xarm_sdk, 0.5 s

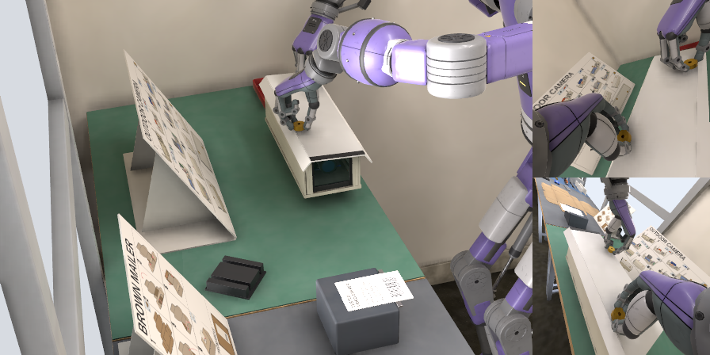R 434 -225 124, -1 0 -100, 81 59 -1, 18, tips 15 29 124, 24 62 125, 6 62 125, -10 41 58. L 525 -35 124, 0 1 -100, -75 66 1, 17, tips 16 -30 124, 25 -61 125, 6 -61 126, -10 -40 60. Base. Camera 900 1457 959, -17 -83 -53, -97 23 -6
right.set_servo_cartesian([434.2, -225.4, 124.2, -179.4, -0.2, 125.9])
right.set_gripper_position(159)
right.move_thumb(14.5, 29.3, 123.9)
right.move_index(24.0, 62.2, 125.2)
right.move_middle(6.3, 62.2, 125.0)
right.move_ring(-10.0, 41.4, 58.3)
left.set_servo_cartesian([525.5, -35.4, 123.9, 179.6, 0.4, -131.3])
left.set_gripper_position(146)
left.move_thumb(15.8, -29.7, 124.2)
left.move_index(24.8, -61.4, 125.4)
left.move_middle(5.8, -61.1, 125.6)
left.move_ring(-9.8, -40.3, 59.6)
base.move(0.0, 0.0, 0.0)

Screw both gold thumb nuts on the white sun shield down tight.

right.set_servo_cartesian([433.9, -224.2, 124.1, -179.5, 0.3, 78.6])
right.set_gripper_position(26)
right.move_thumb(17.3, 42.3, 121.0)
right.move_index(22.8, 55.3, 123.1)
right.move_middle(6.0, 55.3, 123.0)
right.move_ring(-10.0, 42.3, 56.6)
left.set_servo_cartesian([525.7, -35.4, 123.9, 179.9, -0.2, -178.4])
left.set_gripper_position(15)
left.move_thumb(15.3, -43.1, 120.3)
left.move_index(22.9, -52.4, 122.6)
left.move_middle(5.8, -52.1, 121.6)
left.move_ring(-9.8, -41.3, 56.6)
base.move(-0.1, 0.0, 0.0)
